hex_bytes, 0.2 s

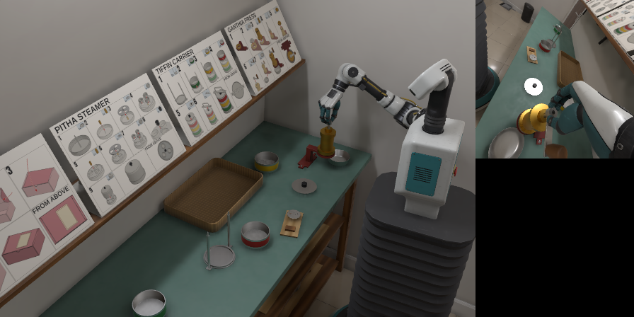R 400 1205 2040, 0 100 1, -77 1 -64, 14, tips 14 31 124, 23 59 125, 6 62 125, -10 43 55, -22 42 50. Base. Camera 1457, 0 57 82, 100 0 0

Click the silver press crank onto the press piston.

80480980D800800800FFF800800800800800800800800800800800800800800800800800800
